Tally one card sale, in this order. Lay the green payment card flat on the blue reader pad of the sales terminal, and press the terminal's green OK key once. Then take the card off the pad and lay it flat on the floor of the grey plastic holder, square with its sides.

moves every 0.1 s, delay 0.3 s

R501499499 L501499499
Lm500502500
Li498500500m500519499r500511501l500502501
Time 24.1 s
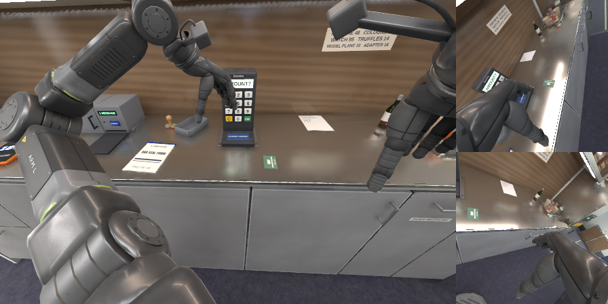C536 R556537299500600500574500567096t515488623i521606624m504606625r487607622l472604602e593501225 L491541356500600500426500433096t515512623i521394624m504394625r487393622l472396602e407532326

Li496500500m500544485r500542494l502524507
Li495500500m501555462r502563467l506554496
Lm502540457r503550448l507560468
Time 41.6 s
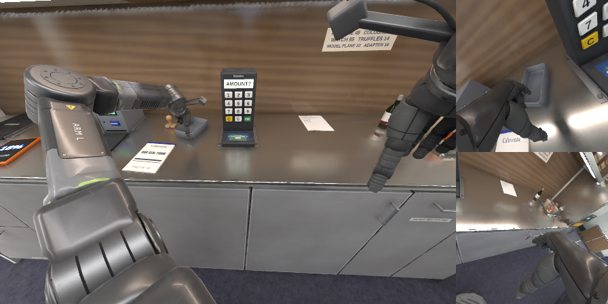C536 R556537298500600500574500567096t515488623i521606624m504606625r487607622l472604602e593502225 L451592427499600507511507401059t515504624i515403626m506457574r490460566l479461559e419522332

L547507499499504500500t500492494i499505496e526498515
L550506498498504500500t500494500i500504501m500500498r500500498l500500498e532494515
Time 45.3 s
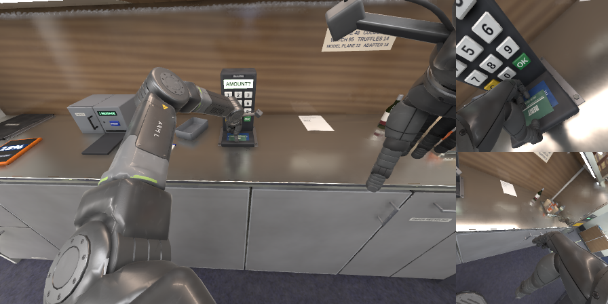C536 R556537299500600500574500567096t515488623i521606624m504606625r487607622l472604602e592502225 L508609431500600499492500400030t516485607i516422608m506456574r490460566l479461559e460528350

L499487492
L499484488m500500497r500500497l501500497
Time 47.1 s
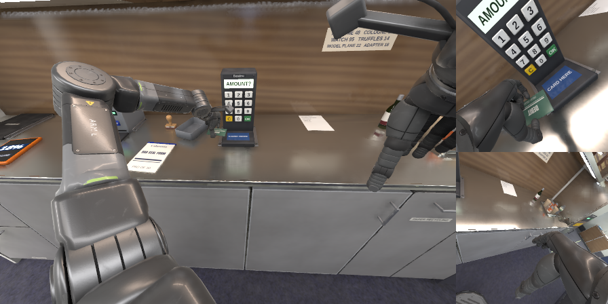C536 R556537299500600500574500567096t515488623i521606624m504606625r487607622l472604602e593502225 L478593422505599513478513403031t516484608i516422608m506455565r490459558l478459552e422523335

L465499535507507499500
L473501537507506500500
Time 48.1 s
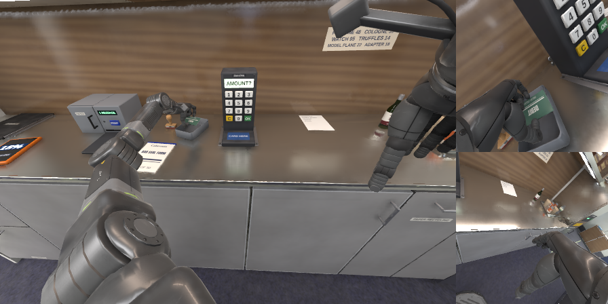C536 R556537298500600500574500567096t515488623i521606624m504606625r487607622l472604602e593501224 L448594453515595529461532414031t516484608i516422608m506455565r490459558l478459552e427568342

L499498499501500501500
hold
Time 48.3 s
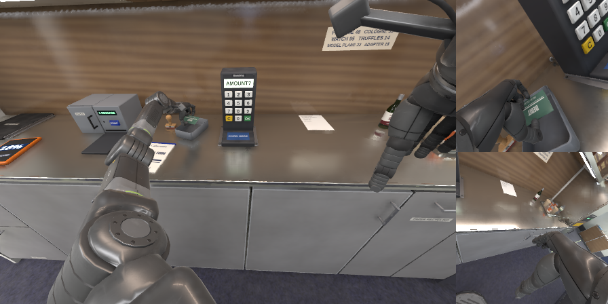C536 R556537298500600500574500567096t515488623i521606624m504606625r487607622l472604602e593501224 L447594456515594530460534415031t516484608i516422608m506455565r490459558l478459552e431567345

hold
L499505498
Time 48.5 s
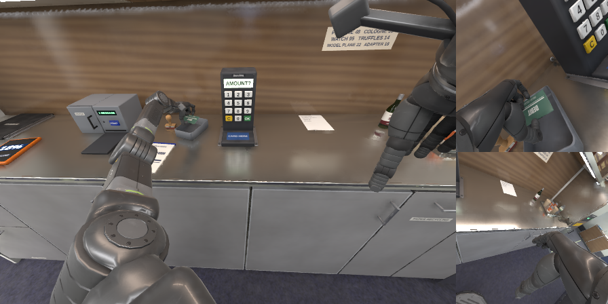C536 R556537298500600500574500567096t515488623i521606624m504606625r487607622l472604602e593501224 L447594456515594530459534415031t516484608i516422608m506455565r490459558l478459552e432567345

L499513498
L499523499500499500500
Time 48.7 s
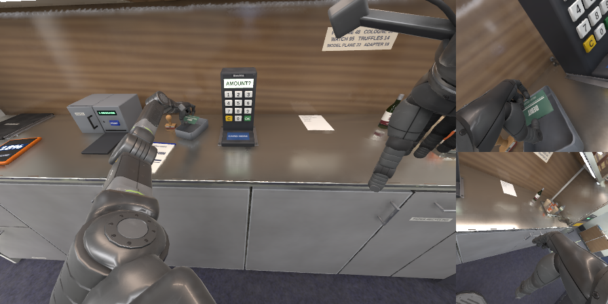C536 R556537298500600500574500567096t515488623i521606624m504606625r487607622l472604602e593501225 L447594456515594531459534415031t516484608i516422608m506455565r490459558l478459552e432567345

L499528499
L500525498
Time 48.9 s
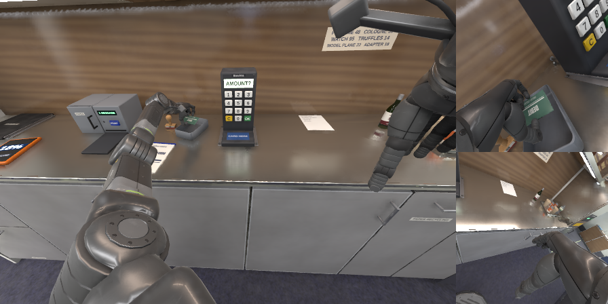C536 R556537298500600500574500567096t515488623i521606624m504606625r487607622l472604602e593501225 L446597456515594531459534415031t516484608i516422608m506455565r490459558l478459552e432568345

L500517498
L500510498
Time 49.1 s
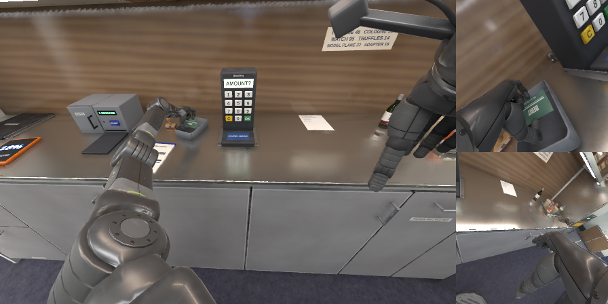C536 R556537298500600500574500567096t515488623i521606624m504606625r487607622l472604602e593501225 L446603456515594531460534415031t516484608i516422608m506455565r490459558l478459552e433570345

L500506498
L501503498
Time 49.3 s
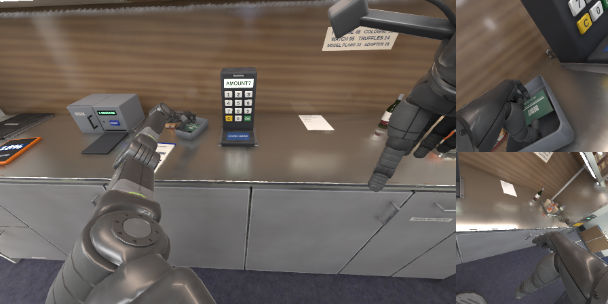C536 R556537298500600500574500567096t515488623i521606624m504606625r487607622l472604602e593501224 L446608456515594531460534415031t516484608i516422608m506455565r490459558l478459552e433572345

L501500498
hold
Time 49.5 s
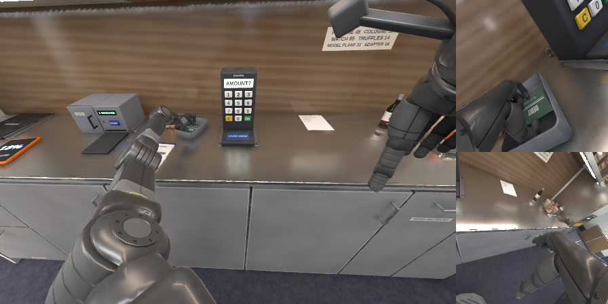C536 R556537298500600500574500567096t515488623i521606624m504606625r487607622l472604602e593501224 L446610456515594531460534415031t516484608i516422608m506455565r490459558l478459552e434572345

hold
hold
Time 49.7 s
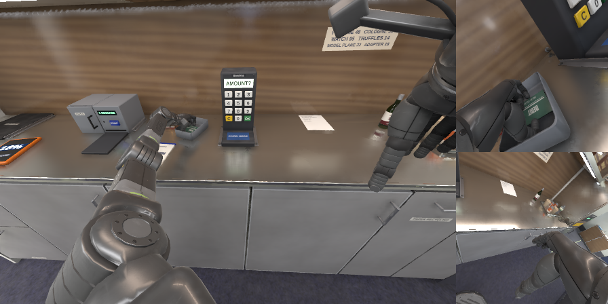C536 R556537298500600500574500567096t515488623i521606624m504606625r487607622l472604602e593501224 L446610456515594531460534415031t516484608i516422608m506455565r490459558l478459552e434572345

Lt499496499i501505498r500499499
hold
L501498497
hold
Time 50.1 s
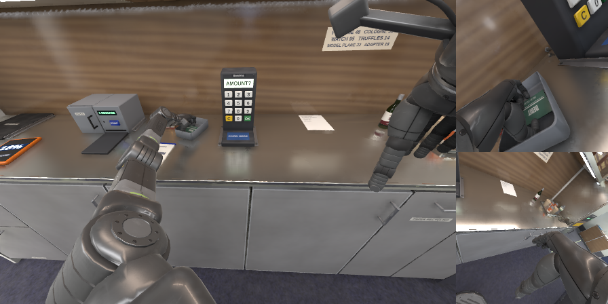C536 R556537298500600500574500567096t515488623i521606624m504606625r487607622l472604602e593501225 L446610456515594531460534415031t516484608i516422608m506455565r490458558l478459552e434573345

hold
hold
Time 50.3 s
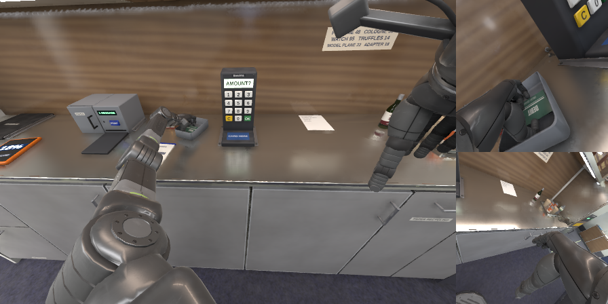C536 R556537298500600500574500567096t515488623i521606624m504606625r487607622l472604602e593501224 L446610456514594531460534415031t515484608i516422608m506455565r490458557l478459552e434573345

L501497498t500498500i500502500
L501496498t501500500i500501500
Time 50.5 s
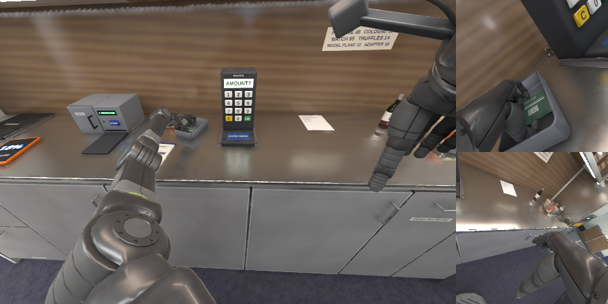C536 R556537298500600500574500567096t515488623i521606624m504606625r487607622l472604602e593501225 L446610456514594531460534415031t515484608i516422608m506455565r490458557l478459552e434573345

L500494497t500501501i500499501
L500492497t499502502i499498503
L500488498t499504505i499496506m500500501r500500501l500500501
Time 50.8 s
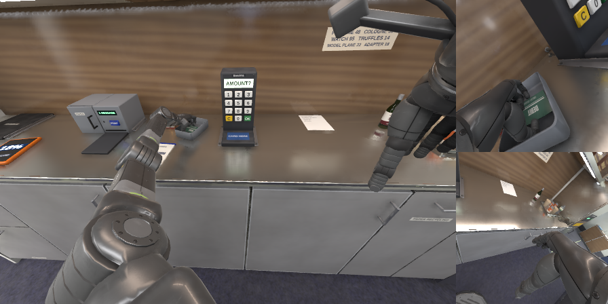C536 R556537298500600500574500567096t515488623i521606624m504606625r487607622l472604602e593501225 L446610456515594531460534415031t515484608i516422608m506455565r490458557l478459552e434573345

L501484498t500504506i500495507m500501505r500501504
L501474498i500497505m500501507l501503503
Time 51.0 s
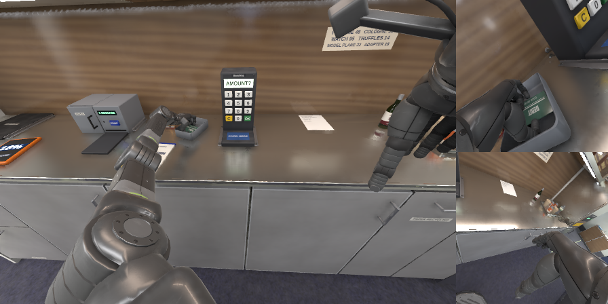C536 R556537298500600500574500567096t515488623i521606624m504606625r487607622l472604602e593501225 L446608456514594531460534415032t515485609i516421609m506455565r490458557l478459552e433572344

L501465497t500502502m500500506l501502504
L501460493t500502501m500500504r500500502l500501502
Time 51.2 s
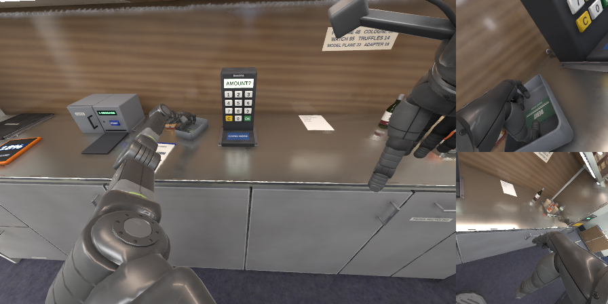C536 R556537298500600500574500567096t515488623i521606624m504606625r487607622l472604602e593501225 L446605456514594531460534415037t514488613i515417614m506456566r490458559l478459553e433571344

L502460487m500500503r500500502l500500502
L503461480r500500502l500500502
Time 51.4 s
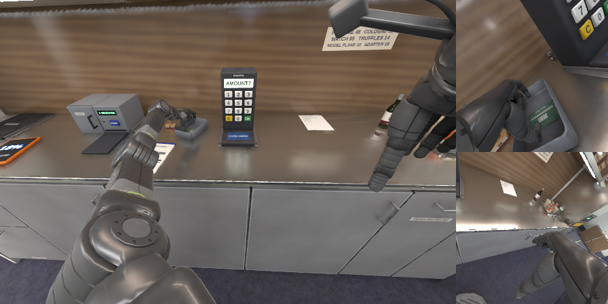C536 R556537298500600500574500567096t515488623i521606624m504606625r487607622l472604602e593501224 L446599456514594531460534415038t515489615i515416617m506456571r490459561l479461555e432569345

L504464476r500500502
L504473479r500500502l500500502
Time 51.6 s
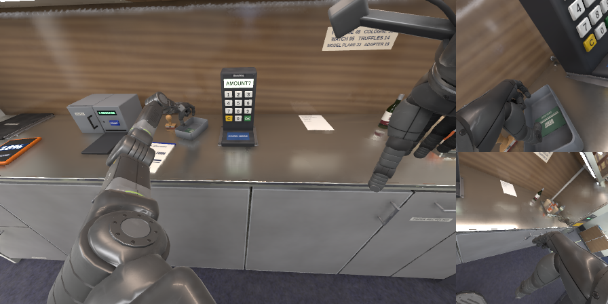C536 R556537298500600500574500567096t515488623i521606624m504606625r487607622l472604602e593501224 L446590454514594531460534415039t515491615i515416617m506456573r490459562l478461556e428567343

L504484486
L503492493r500501501
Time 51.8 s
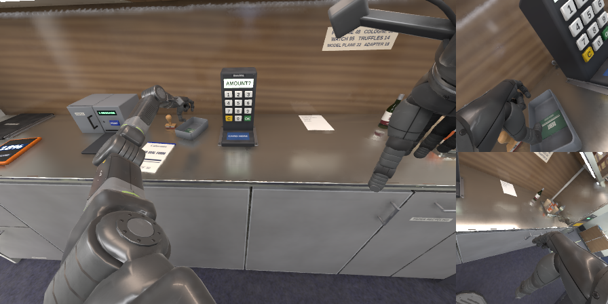C536 R556537298500600500574500567096t515488623i521606624m504606625r487607622l472604602e593501224 L447583449514594531460534415040t515491615i515416617m506456574r490459563l479461558e421563340

Lr500501501
Lr500501501
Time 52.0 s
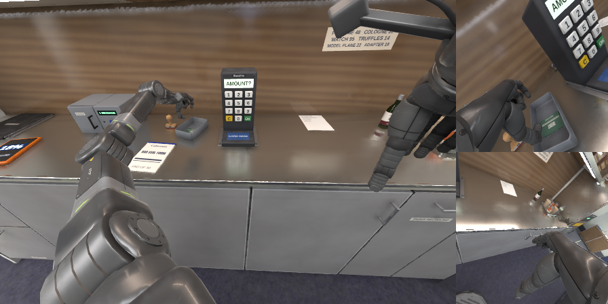C536 R556537298500600500574500567096t515488623i521606624m504606625r487607622l472604602e593501225 L448579447514594531460534415040t515491615i515416617m506456574r490459565l478461559e417560338

hold
hold
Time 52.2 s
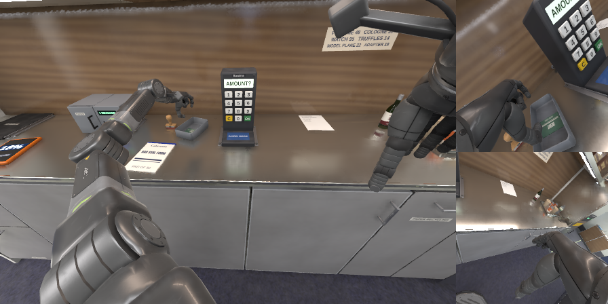C536 R556537298500600500574500567096t515488623i521606624m504606625r487607622l472604602e593501225 L448578446514594531460534415040t515491615i515416617m506456574r490460565l478461559e417560337

hold
hold
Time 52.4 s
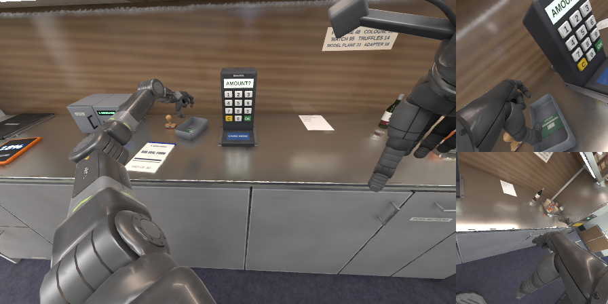C536 R556537298500600500574500567096t515488623i521606624m504606625r487607622l472604602e593501225 L448579446515594531460534415040t515491615i515416617m506456574r490460566l478461559e417560337

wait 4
L499499498
hold
hold
hold
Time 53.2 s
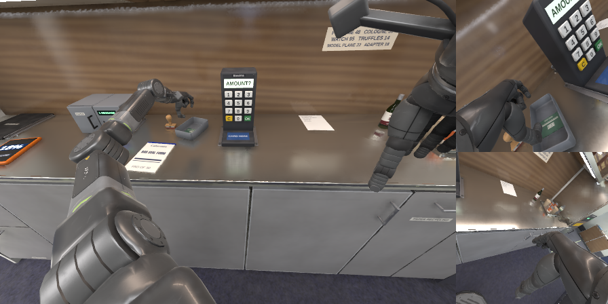C536 R556537298500600500574500567096t515488623i521606624m504606625r487607622l472604602e593501225 L448579446515594531460534415040t515491615i515416617m506456574r490460566l478461559e417560337

hold
hold
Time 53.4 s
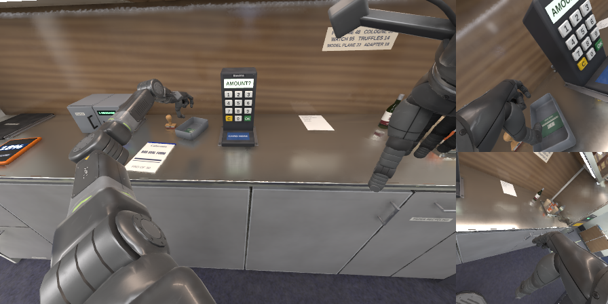C536 R556537298500600500574500567096t515488623i521606624m504606625r487607622l472604602e593501225 L448579446514594531460534415040t515491615i515416617m506456574r490460566l478461559e417560337

hold
hold
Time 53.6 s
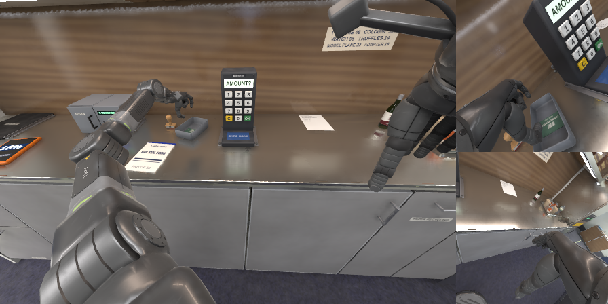C536 R556537298500600500574500567096t515488623i521606624m504606625r487607622l472604602e593501225 L448579446514594531460534415040t515491615i515416617m506456574r490460566l478461559e417560337

hold
hold
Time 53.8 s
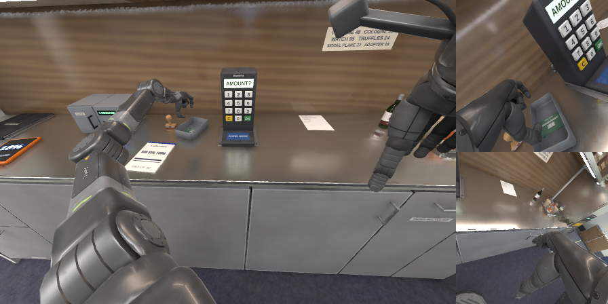C536 R556537298500600500574500567096t515488623i521606624m504606625r487607622l472604602e593501225 L448579446514594531460534415040t515491615i515416617m506456574r490460566l478461559e416560337

hold
hold
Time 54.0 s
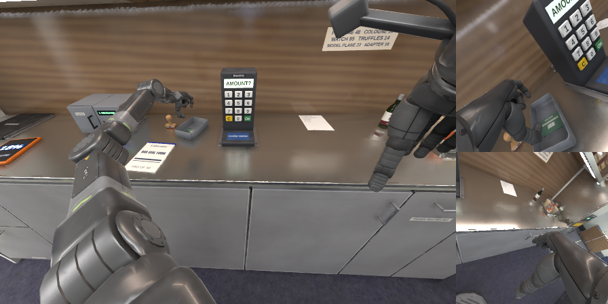C536 R556537298500600500574500567096t515488623i521606624m504606625r487607622l472604602e593501225 L448579446515594531460534415040t515491615i515416617m506456574r490460566l478461559e416560337

done
